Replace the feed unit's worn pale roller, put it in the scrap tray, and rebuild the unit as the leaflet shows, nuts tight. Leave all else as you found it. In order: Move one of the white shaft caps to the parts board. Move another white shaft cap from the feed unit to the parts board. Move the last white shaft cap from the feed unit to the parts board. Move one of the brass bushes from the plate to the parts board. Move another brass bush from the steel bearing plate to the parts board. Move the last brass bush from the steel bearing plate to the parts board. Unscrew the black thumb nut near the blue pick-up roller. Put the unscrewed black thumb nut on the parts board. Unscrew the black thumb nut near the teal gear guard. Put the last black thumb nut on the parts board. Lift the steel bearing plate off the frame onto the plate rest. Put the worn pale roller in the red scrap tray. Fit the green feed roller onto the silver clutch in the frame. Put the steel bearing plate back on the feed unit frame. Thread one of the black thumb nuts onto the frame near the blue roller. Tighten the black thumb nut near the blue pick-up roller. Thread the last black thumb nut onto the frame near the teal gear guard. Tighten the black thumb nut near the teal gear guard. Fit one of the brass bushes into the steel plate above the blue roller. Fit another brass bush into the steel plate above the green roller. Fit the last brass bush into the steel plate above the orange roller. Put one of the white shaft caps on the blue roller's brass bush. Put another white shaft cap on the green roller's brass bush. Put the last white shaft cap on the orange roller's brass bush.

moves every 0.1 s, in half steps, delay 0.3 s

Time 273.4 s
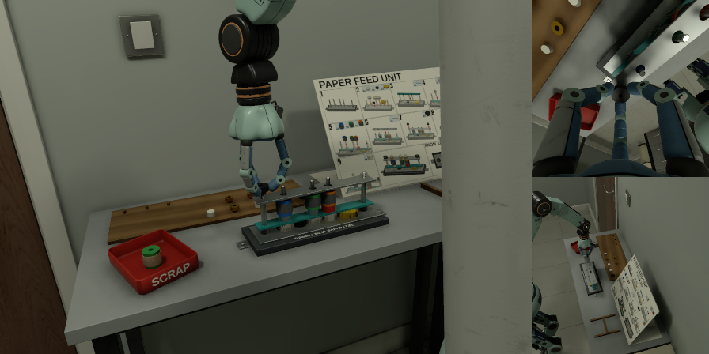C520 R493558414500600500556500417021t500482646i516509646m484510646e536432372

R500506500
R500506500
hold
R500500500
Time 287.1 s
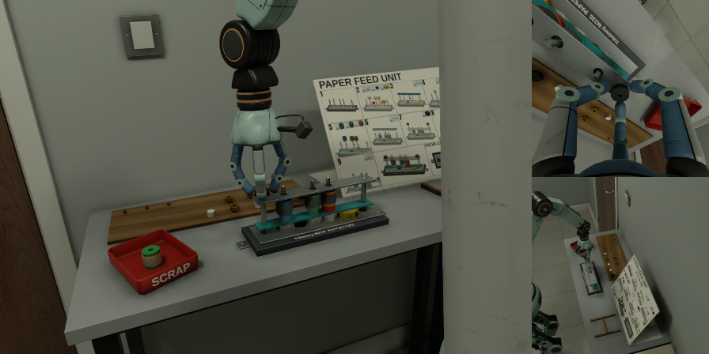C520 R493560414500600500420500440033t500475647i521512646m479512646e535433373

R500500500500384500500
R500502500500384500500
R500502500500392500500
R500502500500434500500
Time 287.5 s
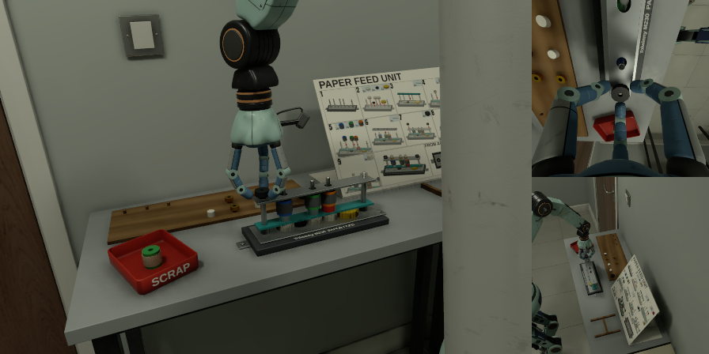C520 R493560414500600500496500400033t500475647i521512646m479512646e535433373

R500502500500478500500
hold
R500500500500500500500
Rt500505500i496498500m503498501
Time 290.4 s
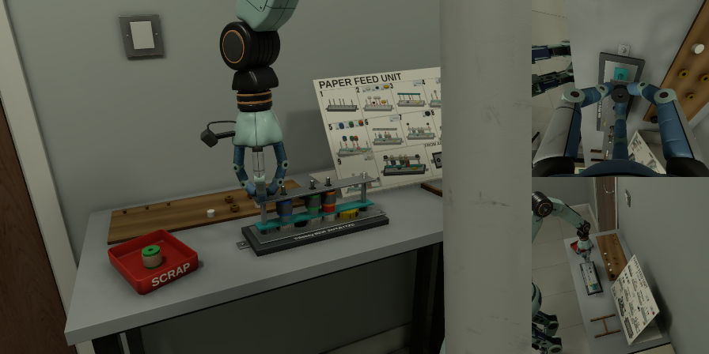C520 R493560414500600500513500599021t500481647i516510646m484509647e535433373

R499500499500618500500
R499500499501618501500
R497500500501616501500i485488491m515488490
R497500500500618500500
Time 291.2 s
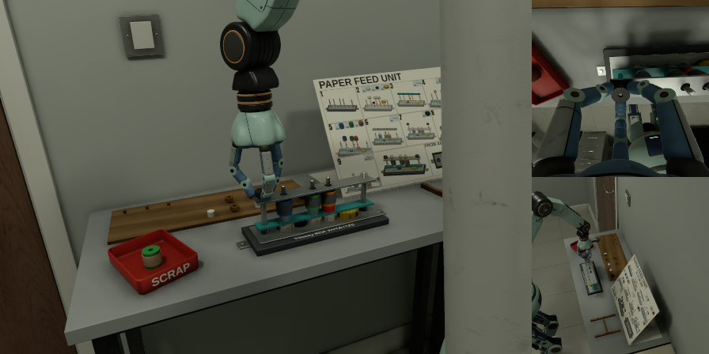C520 R493560413500600500595500468021t500481647i517509647m485509646e535433373

hold
hold
R499498501500496500500t500511496i488492494m511491494
R499498501500492500500t500504498i496497498m504497498
R499496501500484500500t500499500i501500500m499501500
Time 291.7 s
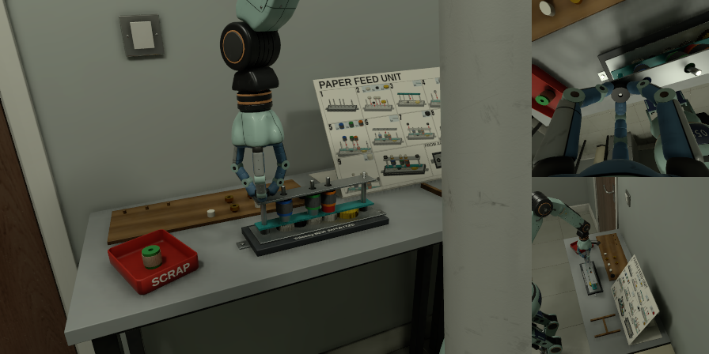C520 R493560413500600500586500449021t500481647i517509647m485509646e535433373

R499496501500468500500t500497500i503501500m498502500
R499496501500434500500t500495500i505501500m496502500
R500498500500402500500
R500500500500388500500i502501500
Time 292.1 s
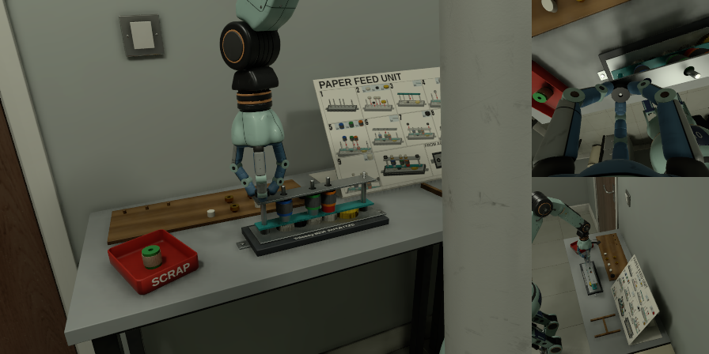C520 R493560413500600500589500455024t500480647i518511647m484510647e535433373

R500500500500384500500
R500500500500386500500m499501500
R500500500499386499500
R500500500499384499500
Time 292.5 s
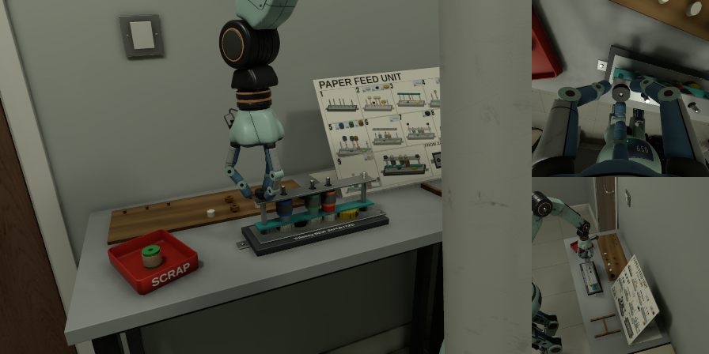C520 R493559414500600500598500518032t500475647i522511647m480512647e535433373

R500500500500384500500m499500500
R501500499500384500500
R500500500499384499500
R500500500499384499500
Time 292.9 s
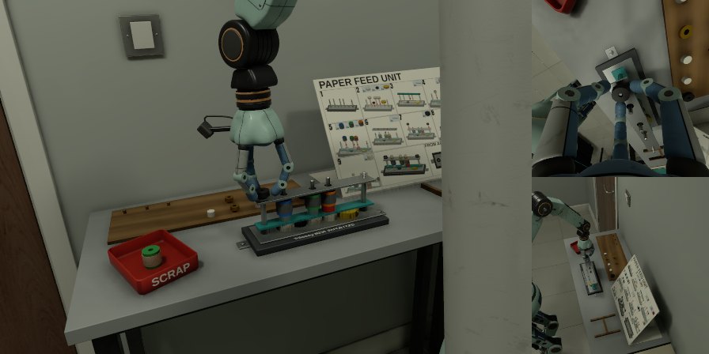C520 R493559414500600500549500587033t500475647i522512647m479513647e535433373

R500500500499384501500i500501500
R500500500499384501500
R500500500500384500500
R500500500501384499500
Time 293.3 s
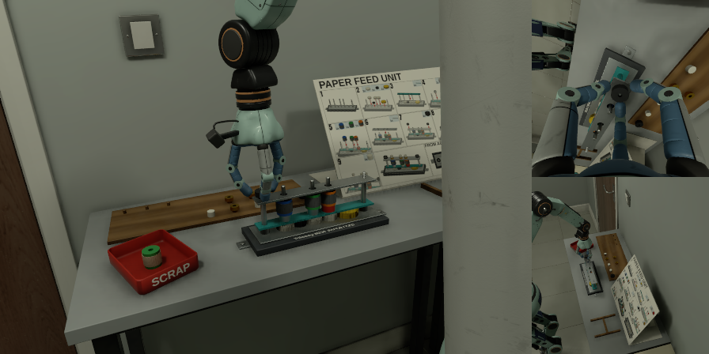C520 R493559413500600500465500594034t500475647i522512647m479512647e535433373

R500500500500384500500
R500500500499386499500
R500500500499384499500
R500500500500382500500
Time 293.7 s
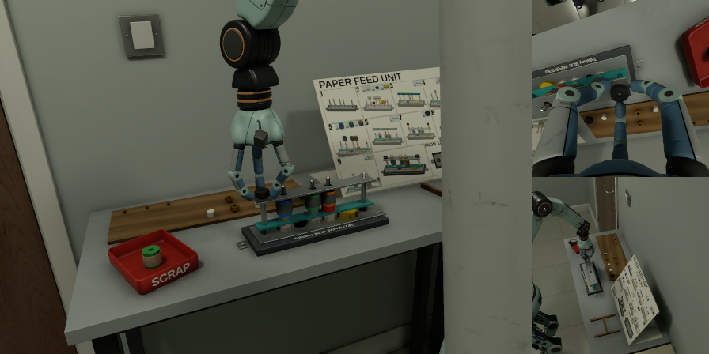C520 R493559413500600500405500532034t500475647i522513647m478512647e535433373

R500500500500384500500
R500500500500386500500
R500500500500384500500
R500500500500384500500
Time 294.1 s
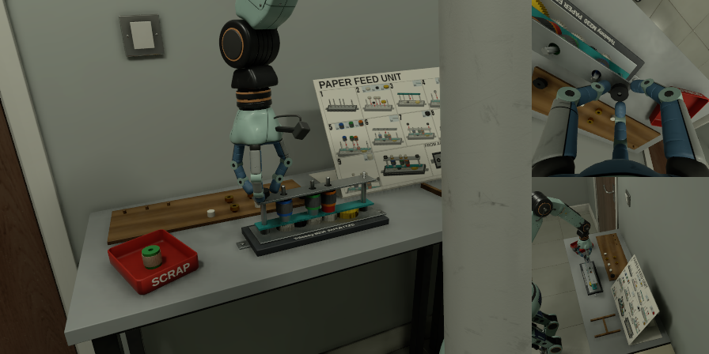C520 R493559413500600500415500448034t500475647i522513647m478512647e535433373

R500500500500384500500
R500502500500384500500
R500504500500392500500
R500504500500432500500
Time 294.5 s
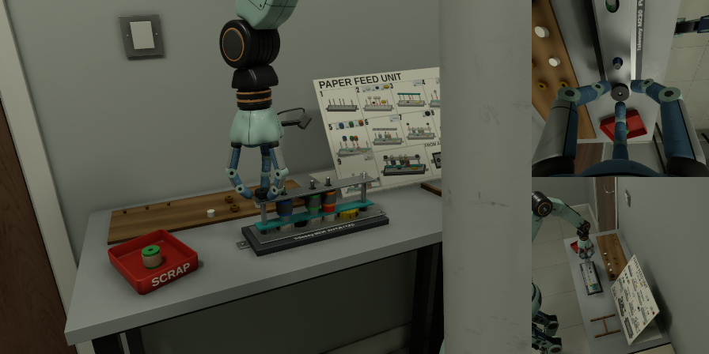C520 R493559413500600500484500401034t500475647i522513647m478512647e535433373

R500502500500476500500
hold
hold
R500500500500504500500t500506500i495497500m504498500
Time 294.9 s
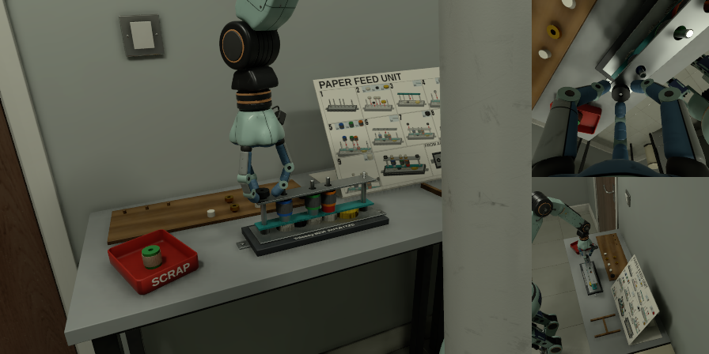C520 R493560413500600500554500416034t500475647i522513647m478512647e535433373

R500500500500506500500
R500500500500508500500t500506500i495497500m504497500
R500500500500518500500t500504500m505497500
R500500500500556500500t500501499i499499499
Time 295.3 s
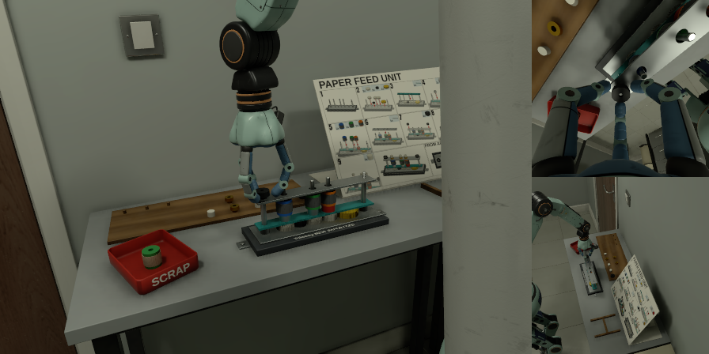C520 R493560413500600500554500416032t500476647i521512647m479512647e535433373

R500500500500596500500t500503498i496498498m502499499
R501502499500614500500t500508496i489495495m507496496
R501502499500616500500t500513494i483492492m512492492
R500500500500616500500t500516493i481490490m516490491
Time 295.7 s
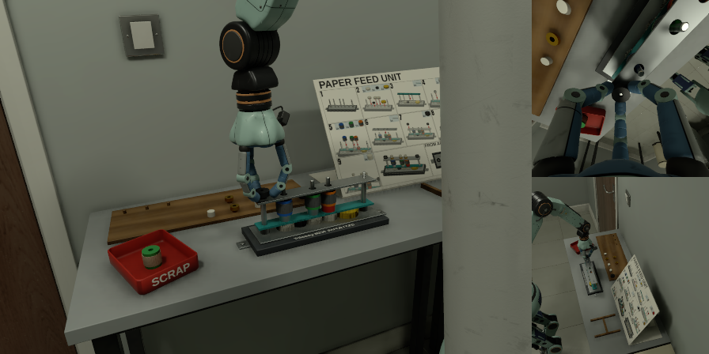C520 R493560414500600500536500407024t500480648i519510648m483510647e535433373

R499500499500618500500i482491491
R499500499500618500500
R499500499500618500500t500515494i483491491
R499500499500616500500
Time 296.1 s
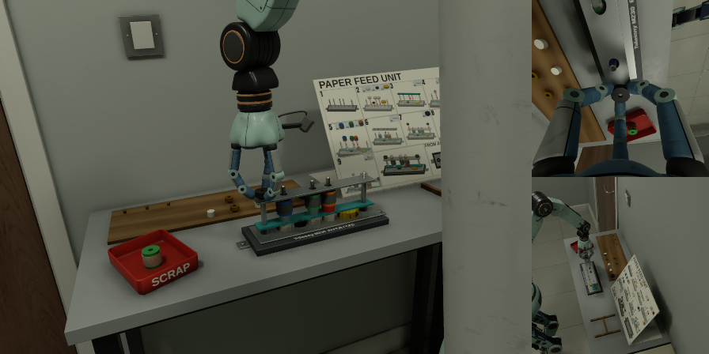C520 R493560414500600500451500413022t500481647i517509647m484509646e535433373

R499500499500616500500
R499500499500618500500
R499500499500618500500
R499500499501618501500
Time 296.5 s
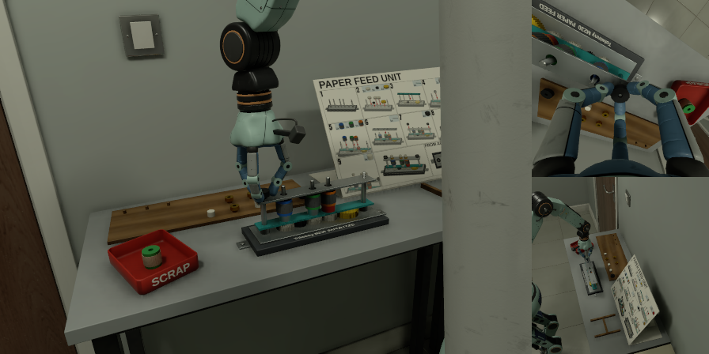C520 R493560414500600500402500482021t500481647i516509647m484508646e535434373

R499500499501616501500
R499500499500618500500i484489491
R497500500500618500500
R497500500501616501500
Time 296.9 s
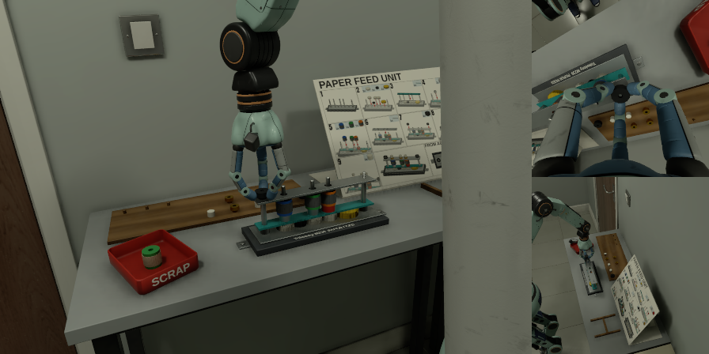C520 R493560414500600500424500565021t500482647i516510647m483509646e535433373

R499500499501618501500
R497500500500618500500
R497500500500618500500
R499500501501616501500
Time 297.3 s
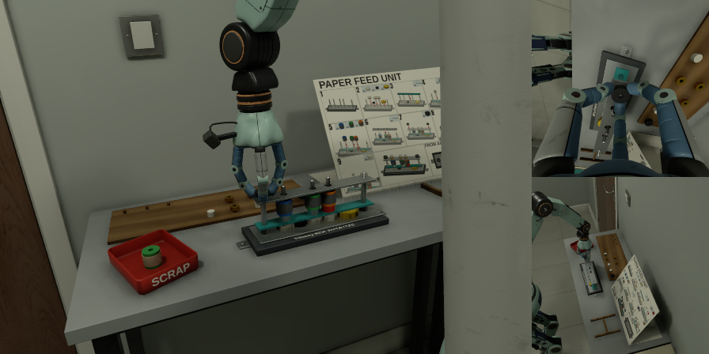C520 R493560413500600500502500600021t500482647i516510647m483509646e535434373

R500500500501618501500
R500500500500618500500
R500500500500618500500
R500500500500616500500
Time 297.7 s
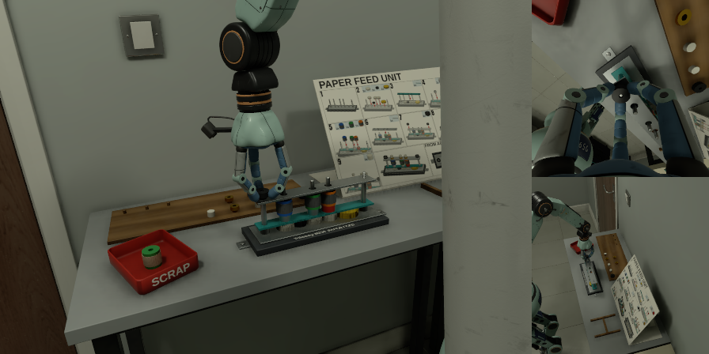C520 R493560413500600500579500562021t500482647i517510647m484510646e535434373

R500500500501610499500
R500500500501570499500
hold
hold
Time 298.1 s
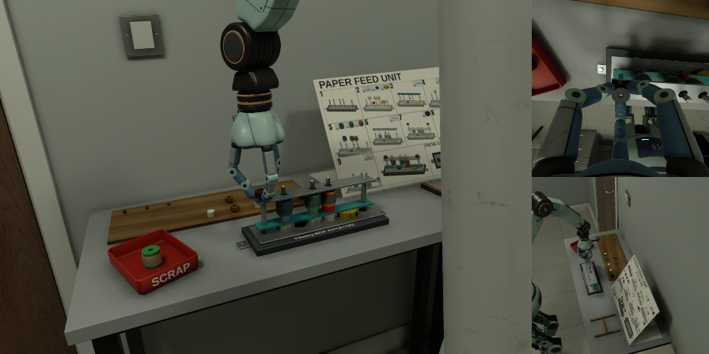C520 R493560413500600500598500478021t500482647i517510647m484510646e535434373

hold
R500500500500498500500t500507497i491494496m508495496
R500498500500492500500t500499500i499500500m501500500
R501496499500482500500t500498500i502501500m498501500
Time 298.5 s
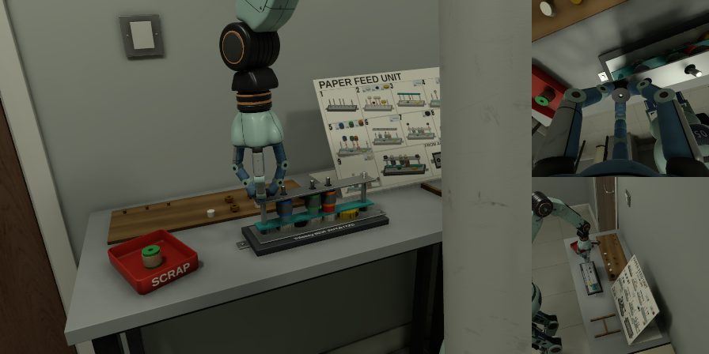C520 R493560414500600500586500449021t500482647i517510647m484509646e535434373

R501494499500468500500t500496500i504502500m497502500
R500496500500436500500t500494499i505502499m495503499
R500498500500404500500
R500500500500388500500t500497499i502501499m498501500
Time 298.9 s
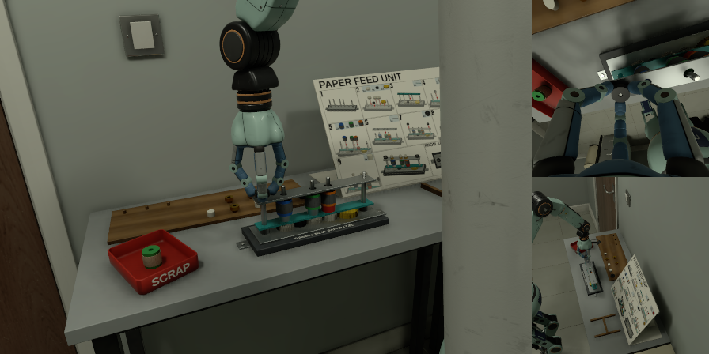C520 R493560413500600500591500458026t500479647i518511647m482510647e535433373

R500500500499386499500
R500500500499386499500t500501500i499500500
R499500501499386501500
R500500500499386501500
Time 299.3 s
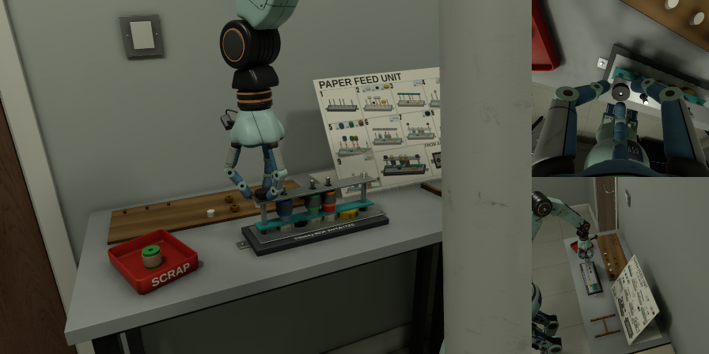C520 R493559413500600500592500539035t500474646i522513646m478512646e535433373

R500500500500384500500
R500500500500384500500
R500500500500386500500
R500500500500386500500
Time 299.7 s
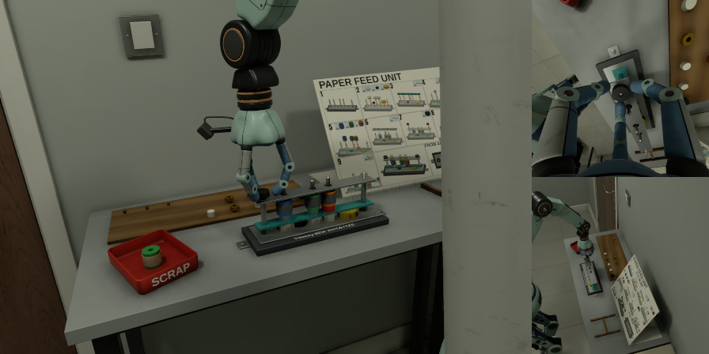C520 R493559413500600500530500595034t500475646i522513646m479512646e535433373

R500500500499386499500
R500500500499386499500
R500500500500386500500
R500500500500384500500
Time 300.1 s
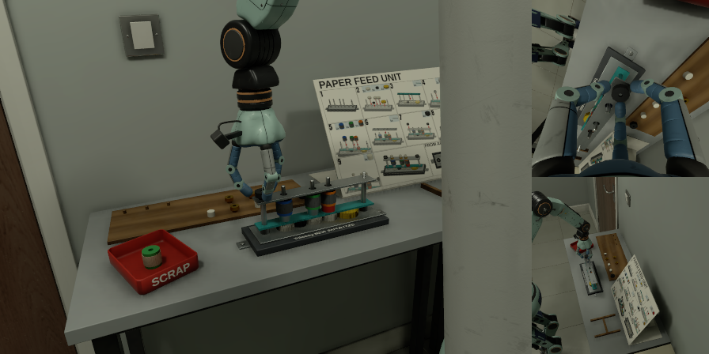C520 R493559413500600500456500590034t500475646i521513646m479512646e535433373

R500500500500386500500
R500500500500386500500
R500500500500386500500
R500500500500384500500
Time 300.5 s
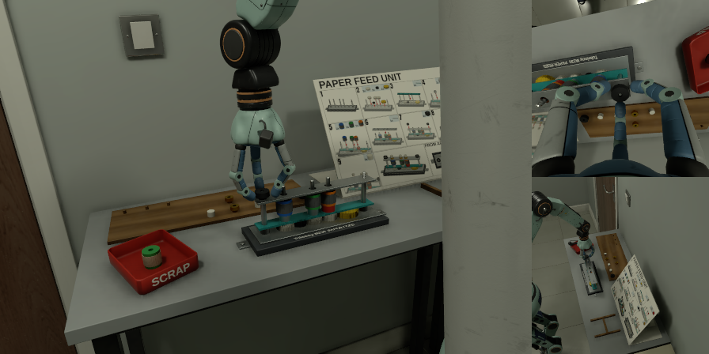C520 R493559413500600500403500524034t500475646i521513646m479512646e535433373

R500500500500386500500
R500504500500386500500
R500506500501394499500
R500504500501434499500
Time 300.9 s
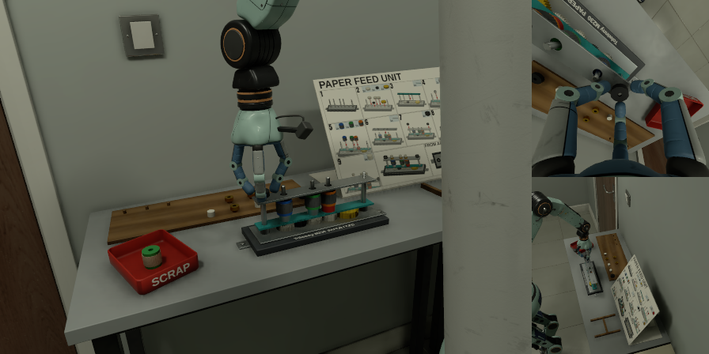C520 R493559413499600500419499442034t500475646i521513646m479512646e535433373

R499502499500476500500
R500500500
hold
Rt500504500i496497500m504498500
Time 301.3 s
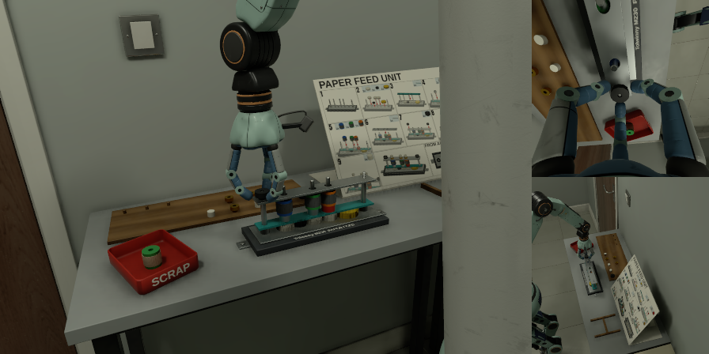C520 R493560413500600500467500406034t500475646i521513646m479512646e535433373

hold
R499500501t500504500i496497500m504498500
Rt500504500i496498500m504498500
Rt500499500i499500500m504498500
Rt500501500m501500500
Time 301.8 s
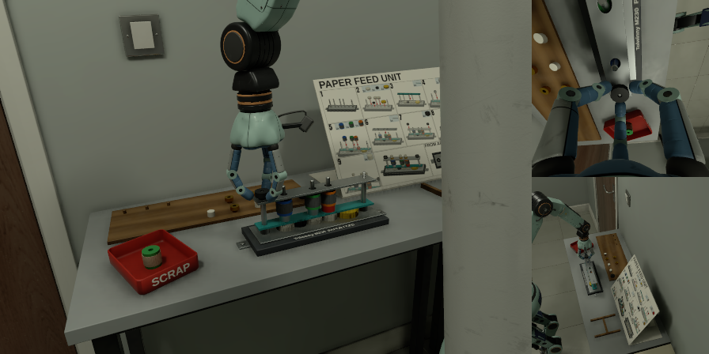C520 R493560413500600500467500405028t500478646i519511647m481511647e535433373

Rt500511495i486492493m512493493
Rt500519491i476486486m522487486
Rt500517492i478487487m520488487
Rt500518491i476486485m523487486
R500500500500506500500i477486485
R500500500500544500500
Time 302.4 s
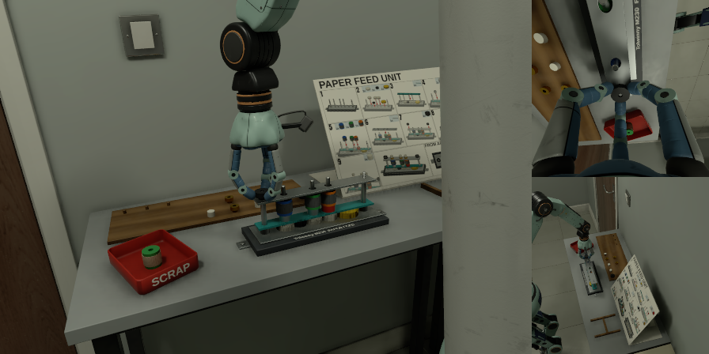C520 R493560414500600500467500406022t500481646i516510646m484509646e535433373

R500500500500584500500
R500500500500602500500t500520490i474487484m523486485
R500498500500606500500t500522488i471485481m526484482
R500498500500606500500t500525486i469484477m528483479
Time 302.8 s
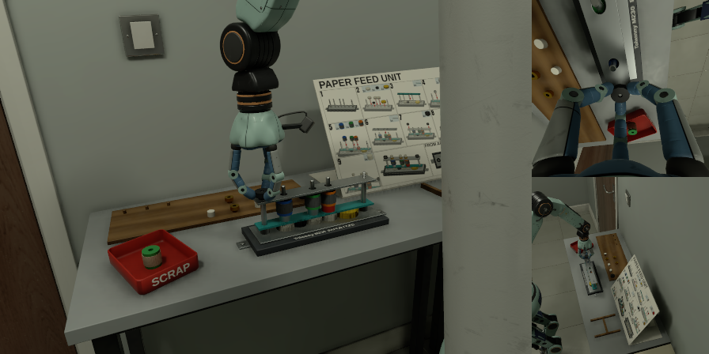C520 R493560414500600500454500411021t500481646i517509646m485509646e535434373

R500500500500604500500t500526485i468483476m530482477
R500498500500606500500
R499498499500602500500
R499498499501584501500
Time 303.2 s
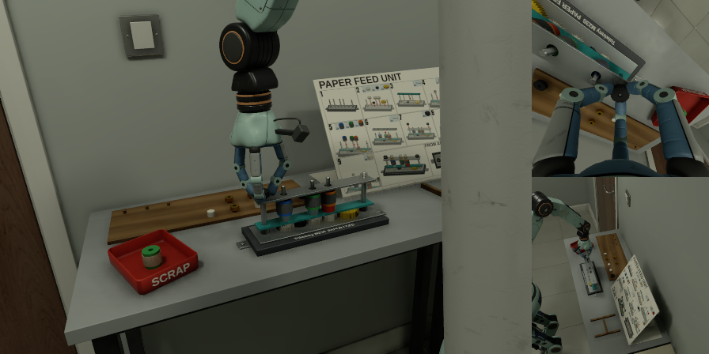C520 R493560414500600500405500469021t500481646i516509646m485509646e535434373

R500498497501566501500
R499498499500558500500
R499498499500554500500
R499498499500554500500
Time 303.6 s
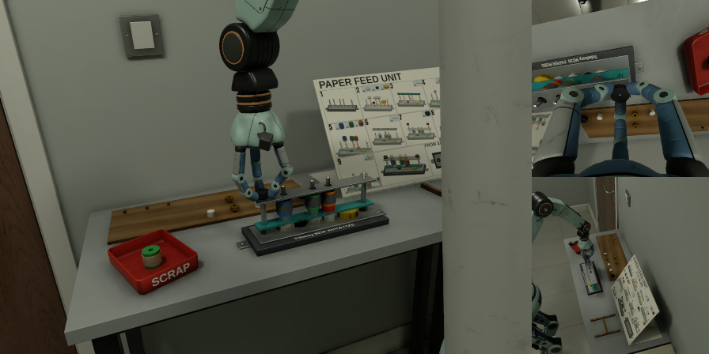C520 R493560414500600500408500540020t500481646i516509646m485509646e535434373

R499498499500556500500
R499498499500556500500
R499498499501554501500
R499498499501554501500
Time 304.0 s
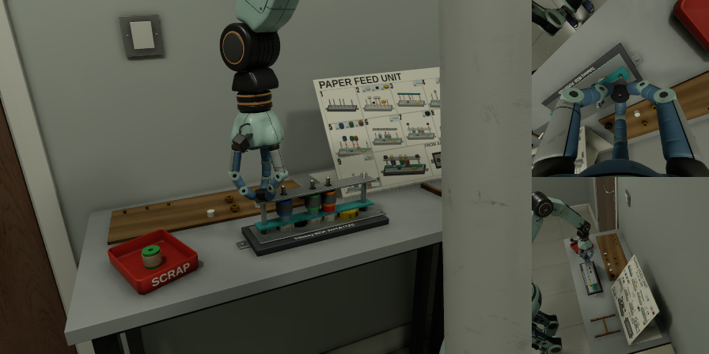C520 R493560414500600500433500574020t500481646i516509646m485509646e535434373

R497498497500556500500
R497498497500556500500
R497498500500554500500
R497498500500554500500
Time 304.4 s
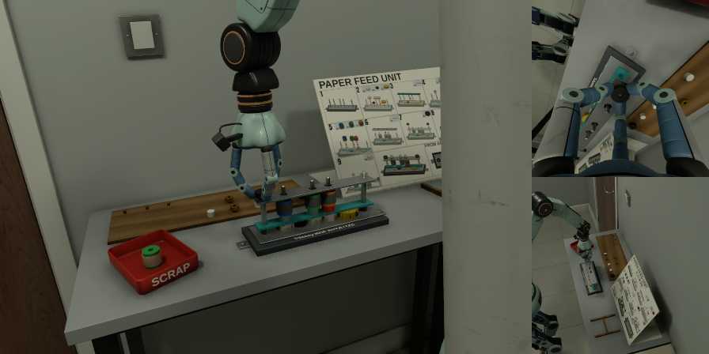C520 R493561414500600500469500595020t500481646i516509646m485509646e535434373

R497498500501556501500
R497498500501556501500i468484476m529481477
R496500499501552501500
R497498500499540501500
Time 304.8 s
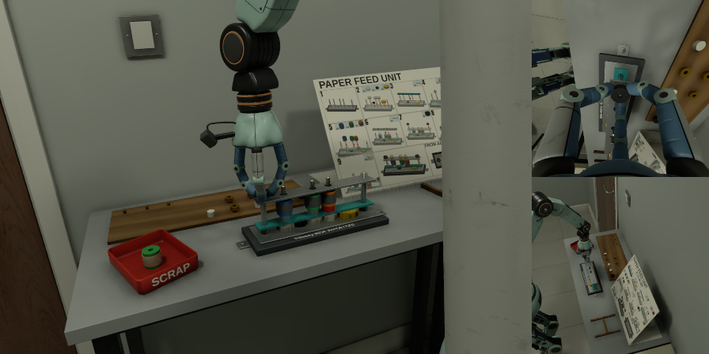C520 R493560414501600500511500599020t500482646i516509646m485510646e535434373

R497498500499526501500
R497498500501520501500
R497498500501518501500
R497498500500518500500
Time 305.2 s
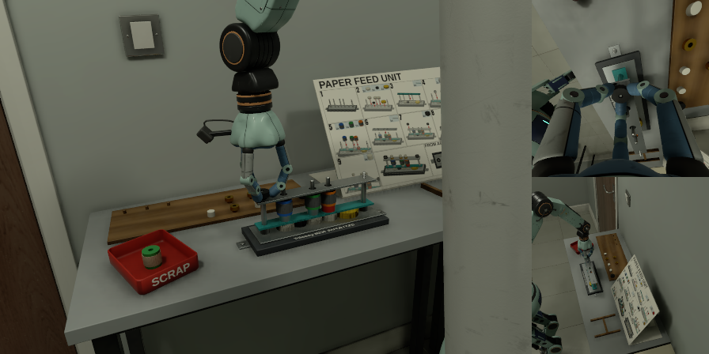C520 R493561414500600500546500589020t500482645i516510646m485510646e535434373

R497498500500520500500
R497498500500532500500
R497498500500546500500
R497498500500554500500
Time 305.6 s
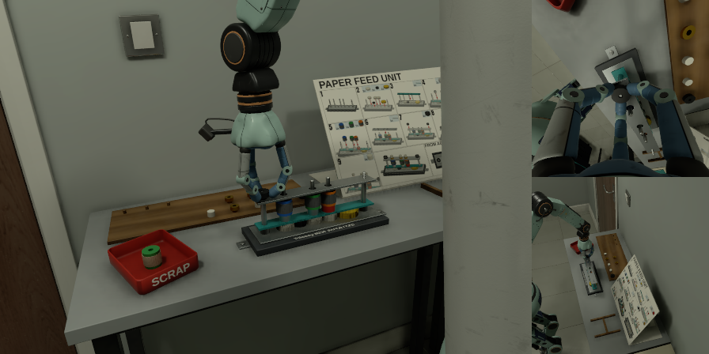C520 R493561413500600500560500580020t500482645i516510646m485510646e535434373

R497498500501556501500
R499498501501556501500t500524486i467484476m529479477
R499498501500556500500
R497498500500556500500i466486475
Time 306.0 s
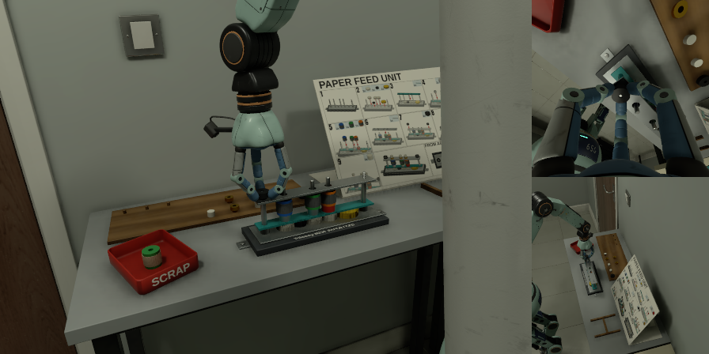C520 R493561413500600500581500559020t500482645i516509646m485510646e535434373

R497498500500554500500
R499498501500540500500i465487476m527476477
R499498501501526501500
R499498501501520501500i464489475m526474477
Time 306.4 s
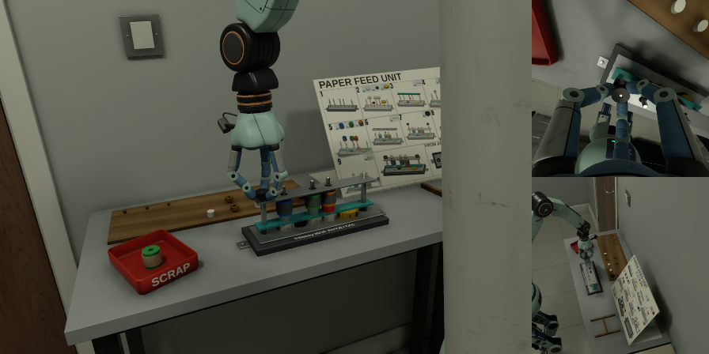C520 R493561413500600500598500521020t500482645i517508646m487512646e535434373

R500500500500496500500
Ri463490475m525474477
hold
hold
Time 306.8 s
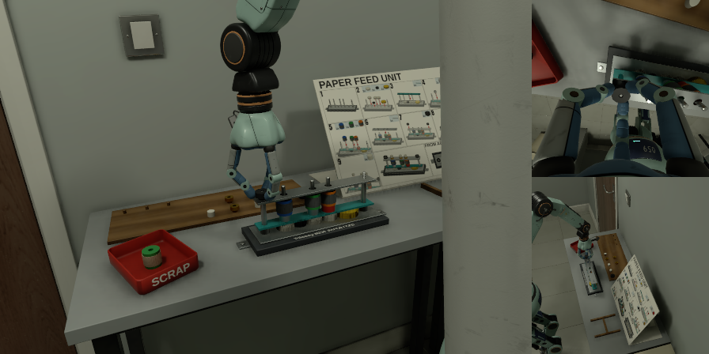C520 R493561413500600500600500498020t500482645i518507646m487513646e535434373

Ri463490475m526474476
Rt500518490i472488482m523482483
R500500500500500500500t500506497i489497496m508492496
R500500500500498500500t500499500i501500500m499500500
R500498500500496500500t500497500i502502500m497501500
R500498500500496500500t500496500i503503500m496502500
